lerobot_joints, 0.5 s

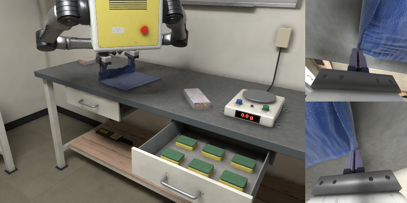R joints 56 32 -75 92 57 -78 -63, 549 -134 242, 15 8 -99, 85 50 17, 3. L joints 61 27 -91 111 51 -90 26, 424 73 242, 15 9 -98, -85 -50 -17, 2. Torso joints 481. Base. Camera -1157 212 700, 88 -26 -40, -28 -96 1
{"right_j1.pos": 56.4, "right_j2.pos": 31.6, "right_j3.pos": -75.1, "right_j4.pos": 91.5, "right_j5.pos": 57.1, "right_j6.pos": -78.5, "right_j7.pos": -63.2, "right_grip.pos": 3, "left_j1.pos": 60.6, "left_j2.pos": 27.3, "left_j3.pos": -91.3, "left_j4.pos": 110.7, "left_j5.pos": 51.3, "left_j6.pos": -89.9, "left_j7.pos": 26.0, "left_grip.pos": 3, "t1.pos": 481.3, "forward.pos": 0.0, "left.pos": 0.0, "turn_left.pos": 0.0}

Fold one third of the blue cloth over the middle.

{"right_j1.pos": 42.3, "right_j2.pos": 49.3, "right_j3.pos": -72.8, "right_j4.pos": 114.8, "right_j5.pos": 35.6, "right_j6.pos": -58.5, "right_j7.pos": -51.7, "right_grip.pos": 0, "left_j1.pos": 59.9, "left_j2.pos": 14.1, "left_j3.pos": -106.2, "left_j4.pos": 117.3, "left_j5.pos": 33.1, "left_j6.pos": -107.9, "left_j7.pos": 47.8, "left_grip.pos": 1, "t1.pos": 481.3, "forward.pos": 0.0, "left.pos": 0.0, "turn_left.pos": 0.0}
